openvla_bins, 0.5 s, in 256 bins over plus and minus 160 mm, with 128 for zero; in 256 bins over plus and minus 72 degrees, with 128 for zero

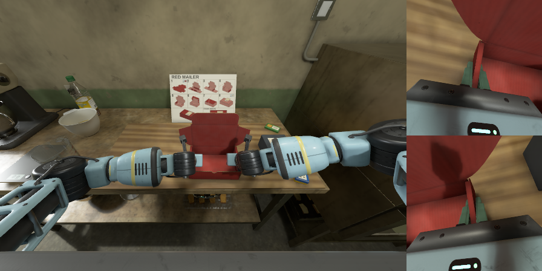R 152 105 640, 1 10 100, 100 0 -1, 9. L -58 106 639, 1 9 100, 100 1 -1, 9. Base. Head 0 42. Camera 1428, 0 -74 -67

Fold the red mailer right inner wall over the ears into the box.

132 124 119 126 129 129 84 130 121 119 127 127 128 79 128 128 128 128 128
